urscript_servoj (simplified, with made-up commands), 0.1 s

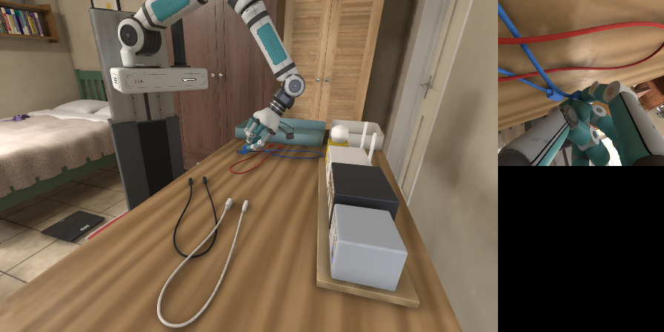R joints -40 56 91 -15 68 164, 429 232 885, -26 -54 -80, -31 -74 60, 17, tips 0 31 93, 11 -2 144, -1 -6 126, 7 -11 110, -12 -2 144. Torso joints 775. Base. Camera 1108 -239 1162, -75 52 -40, 57 82 1
servoj([-0.7019, 0.9821, 1.5872, -0.2679, 1.1863, 2.8603])
rq_move(227)
set_thumb([0.000, 0.031, 0.093])
set_index([0.011, -0.002, 0.144])
set_middle([-0.001, -0.006, 0.126])
set_ring([0.007, -0.011, 0.110])
set_little([-0.012, -0.002, 0.144])
set_torso([0.775])
set_base([0.000, 0.000, 0.0000])

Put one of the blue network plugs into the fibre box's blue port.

servoj([-0.7258, 0.9015, 1.6617, -0.3046, 1.1037, 2.7724])
rq_move(211)
set_thumb([0.000, 0.028, 0.100])
set_index([-0.006, -0.002, 0.132])
set_middle([-0.010, -0.013, 0.111])
set_ring([0.012, -0.016, 0.094])
set_little([0.006, -0.001, 0.132])
